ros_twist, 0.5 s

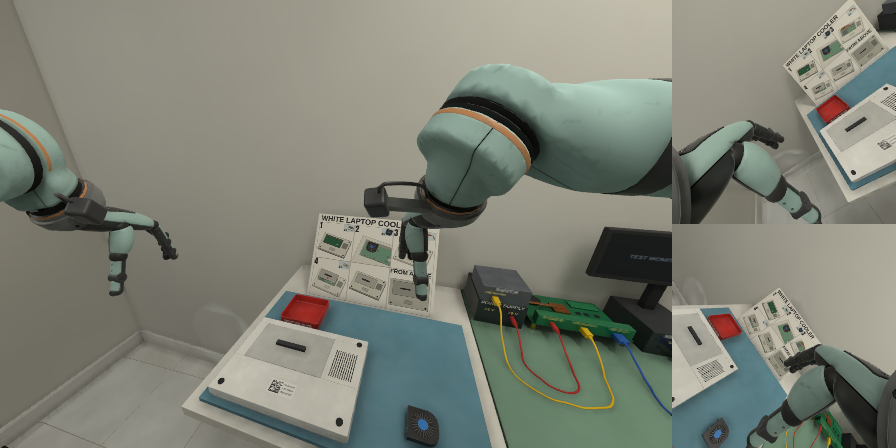R 461 -71 362, 0 0 -100, 100 0 0, 81, tips 13 -10 103, 18 89 104, 3 89 105. L 458 329 350, -1 -1 -100, -100 0 1, 81, tips 13 10 103, 18 -89 104, 3 -90 105. Base. Camera 168 10 541, 93 8 -35, 8 -100 -1

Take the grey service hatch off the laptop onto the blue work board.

right_twist: {linear: {x: -0.001, y: 0.000, z: 0.000}, angular: {x: 0.00, y: 0.00, z: 0.00}}
right_gripper: {position: 0.081}
right_thumb: {thumb_x: 0.000, thumb_y: 0.000, thumb_z: 0.000}
right_index: {index_x: 0.000, index_y: 0.000, index_z: 0.000}
right_middle: {middle_x: 0.000, middle_y: 0.000, middle_z: 0.000}
left_twist: {linear: {x: 0.000, y: 0.000, z: 0.000}, angular: {x: 0.00, y: 0.00, z: 0.00}}
left_gripper: {position: 0.081}
left_thumb: {thumb_x: 0.000, thumb_y: 0.000, thumb_z: 0.000}
left_index: {index_x: 0.000, index_y: 0.000, index_z: 0.000}
left_middle: {middle_x: 0.000, middle_y: 0.000, middle_z: 0.000}
cmd_vel: {linear: {x: 0.214, y: 0.056}, angular: {z: -0.149}}
